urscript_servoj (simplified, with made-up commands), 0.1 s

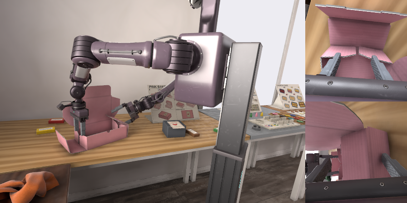R joints 68 38 -113 101 12 -22 -33, 533 30 898, 61 64 -46, -10 -52 -85, 110. L joints 92 35 -116 70 -67 10 26, 569 266 881, 0 0 -100, 98 -19 0, 66. Torso joints 773. Base. Camera -202 769 1261, 53 -81 -23, -83 -56 6
right: servoj([1.1884, 0.6654, -1.9764, 1.7680, 0.2142, -0.3805, -0.5712])
right: rq_move(0)
left: servoj([1.5996, 0.6077, -2.0266, 1.2177, -1.1625, 0.1719, 0.4532])
left: rq_move(103)
set_torso([0.773])
set_base([0.000, 0.000, 0.0000])

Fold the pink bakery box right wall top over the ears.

right: servoj([1.1672, 0.6569, -1.9790, 1.7387, 0.2467, -0.3455, -0.5769])
right: rq_move(60)
left: servoj([1.5842, 0.6038, -2.0308, 1.2072, -1.1456, 0.1695, 0.4499])
